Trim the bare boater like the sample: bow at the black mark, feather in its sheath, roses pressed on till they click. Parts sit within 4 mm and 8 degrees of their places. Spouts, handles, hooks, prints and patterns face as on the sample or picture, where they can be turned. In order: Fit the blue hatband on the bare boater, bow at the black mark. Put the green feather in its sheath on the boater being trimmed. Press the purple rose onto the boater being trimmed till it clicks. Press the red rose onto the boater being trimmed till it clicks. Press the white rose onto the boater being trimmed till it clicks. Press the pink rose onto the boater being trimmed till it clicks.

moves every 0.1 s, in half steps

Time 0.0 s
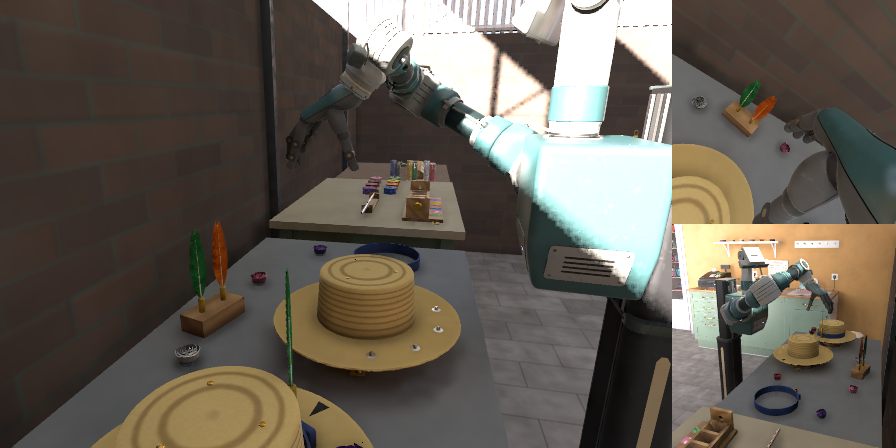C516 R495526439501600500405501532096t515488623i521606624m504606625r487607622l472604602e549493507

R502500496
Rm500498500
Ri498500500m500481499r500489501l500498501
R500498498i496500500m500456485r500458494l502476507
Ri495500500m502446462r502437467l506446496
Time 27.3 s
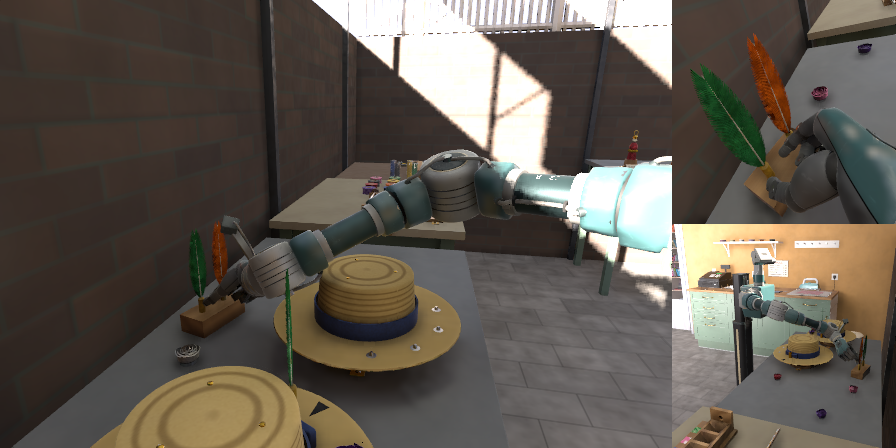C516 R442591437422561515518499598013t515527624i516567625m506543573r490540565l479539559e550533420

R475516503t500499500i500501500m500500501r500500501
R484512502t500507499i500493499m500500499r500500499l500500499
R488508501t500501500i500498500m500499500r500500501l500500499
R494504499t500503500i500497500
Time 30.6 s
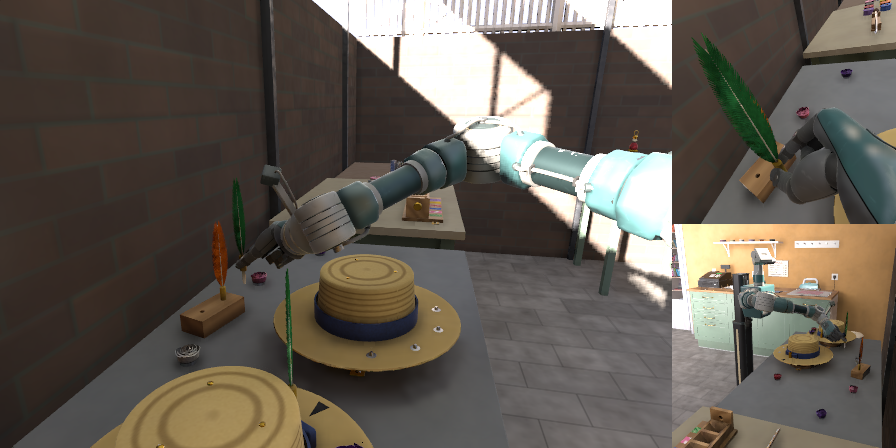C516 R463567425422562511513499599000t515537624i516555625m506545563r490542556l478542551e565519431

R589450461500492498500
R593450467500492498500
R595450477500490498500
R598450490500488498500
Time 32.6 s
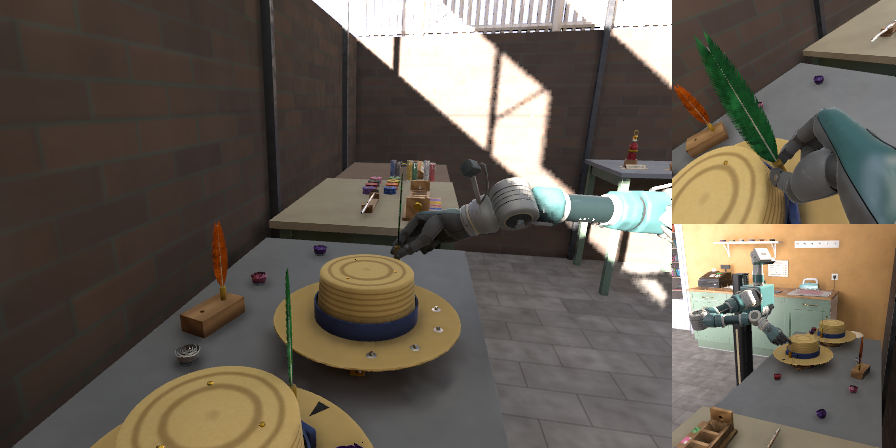C516 R532570440424561477471500596000t516537624i516555625m506545563r490543556l478542551e658547426

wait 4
R498500498
hold
R498500498
hold
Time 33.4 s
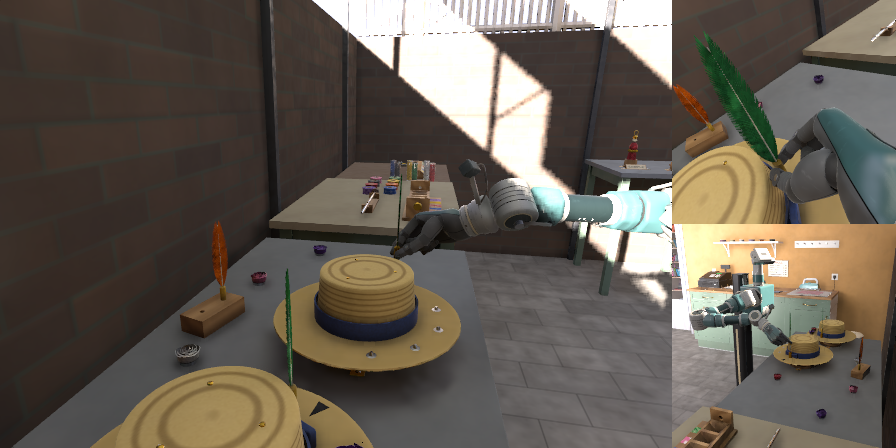C516 R532570440424561477471500596000t516537624i516555625m506545563r490543556l478542551e658547426

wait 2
R498502498498498500500
R498506498496498498500
R498510498496500498500
R499510496
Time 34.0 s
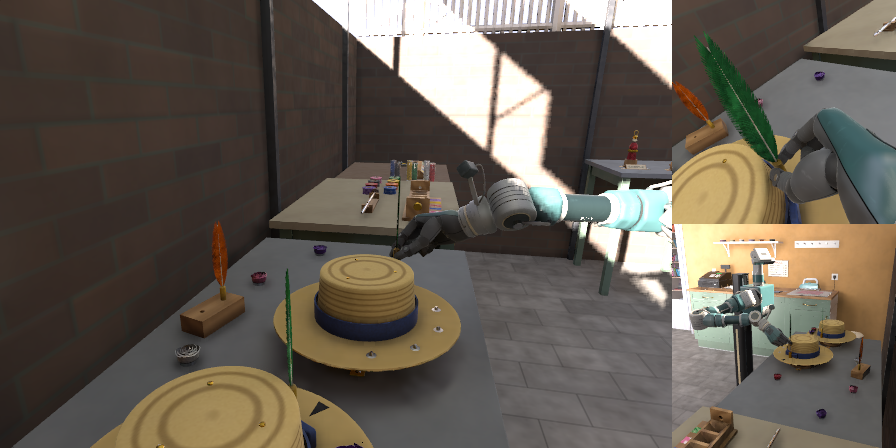C516 R531571440425561475470502595000t516537624i516555625m506545563r490543556l478542551e658546426

R500510496
R500510498
R500512498500500498500
R500510498
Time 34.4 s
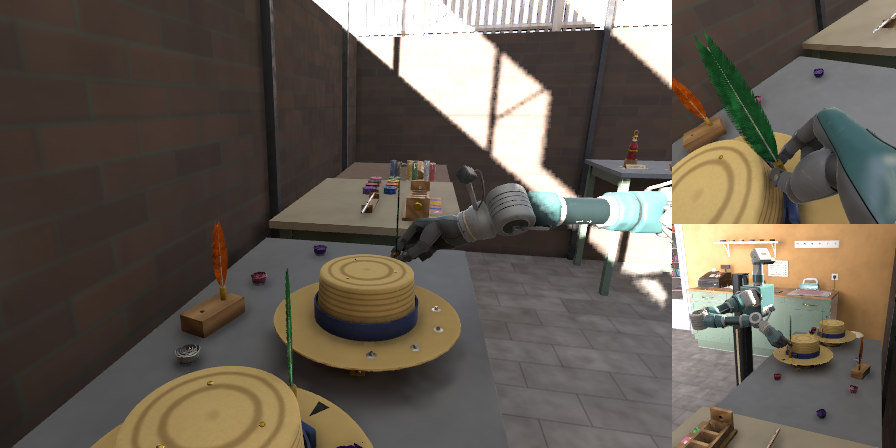C516 R531573439425561475470503595000t516537624i516555625m506545563r490543556l478542551e657546426

R500510496
R500510496
R500512498
R502512498
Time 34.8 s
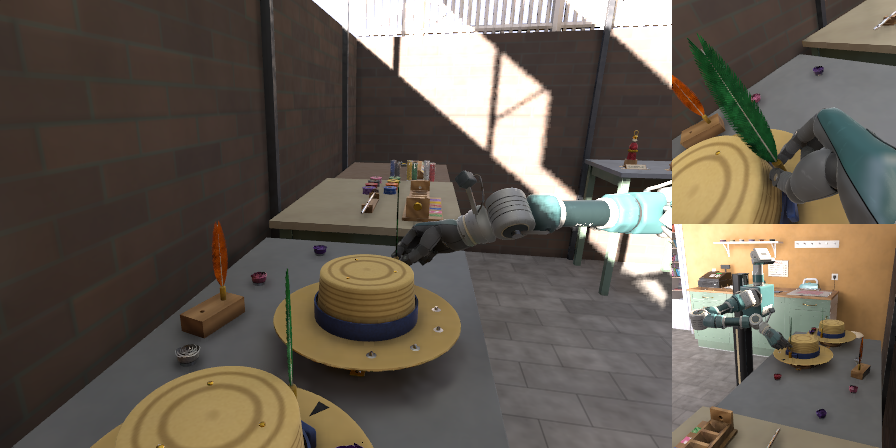C516 R531576439425561475470503595000t516537624i516555625m506545563r490543556l478542551e658546426

R502512498
R500512496
R500512498
R500512498
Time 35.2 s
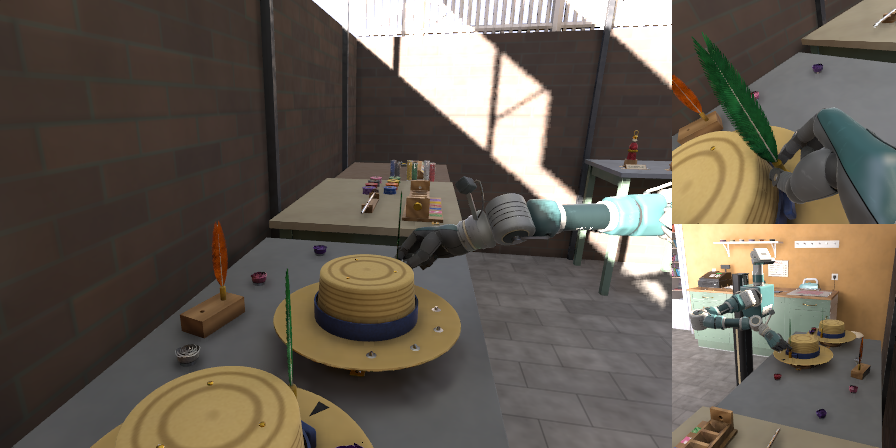C516 R532578439425561475470503595000t516537624i516555625m506545563r490543556l478542551e658547426

R500512498
R500512496e502510496
R500512496
R500510498
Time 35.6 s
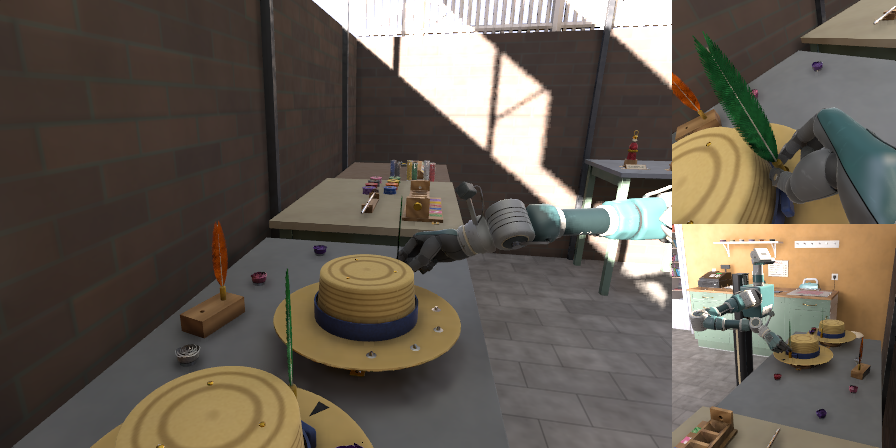C516 R532580439425561475470502595000t516537624i516555625m506545563r490543556l478542551e658548426

R500500498500500500500
hold
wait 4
R500498498t501512495i502487495
Rt501505498i501495498
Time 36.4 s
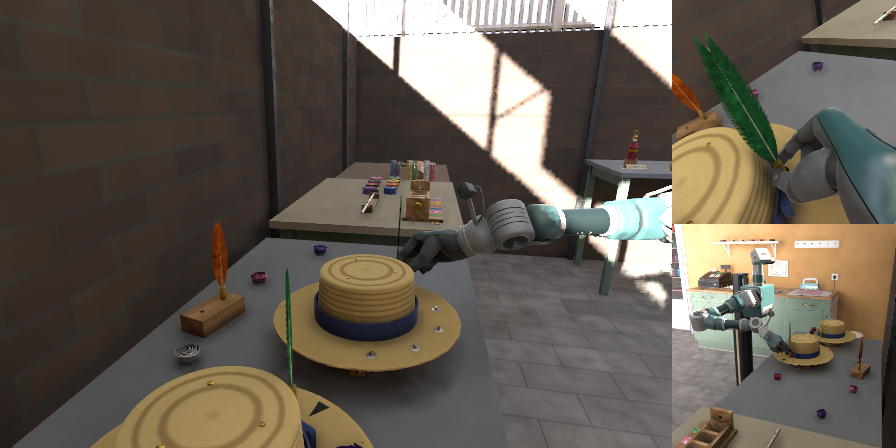C516 R532580439425561475470503595000t516537624i516555625m506545563r490543556l478542551e658548426

Rt500499500i500501500
Ri500501500
Rt501499500i500501500
Rt501498500i500502500
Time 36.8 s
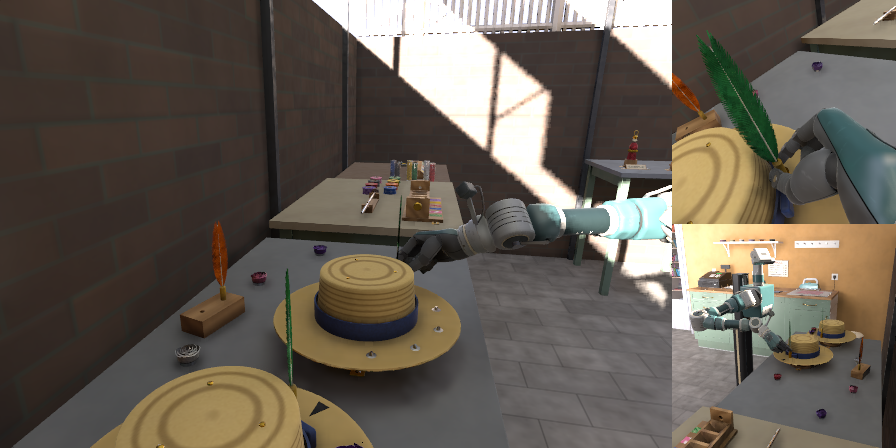C516 R532580439425561475470503595001t516536624i516557625m506545563r490543556l478542551e658548426

R498498498t500496500i499503500
R500496498t500496500i499503499
R508490499t500495500
R520482502i500501500
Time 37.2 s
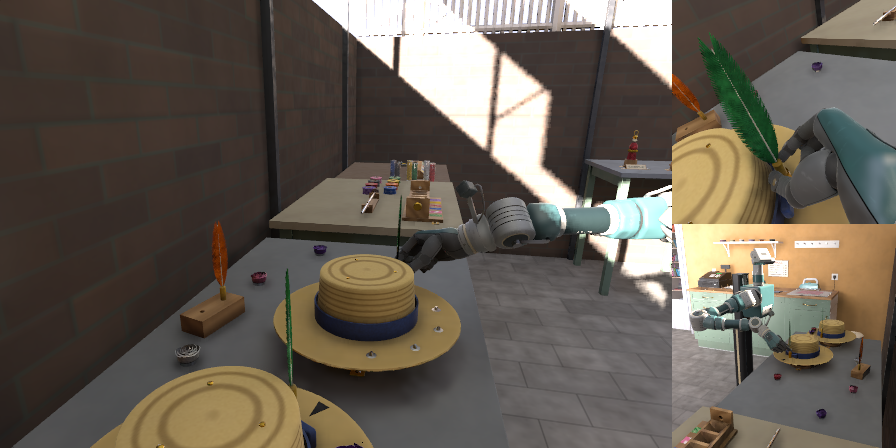C516 R532579440425561475470503595006t516532623i516560624m506545563r490543556l478542551e659548425

R533474508t500499501i500501501m500500502r500499502l500499501
R541466511i500502501m500497504r500498504l501498505
R535470508m500499507r500499503l500499504
R522480505t499500500m500500504r500499506l501498504
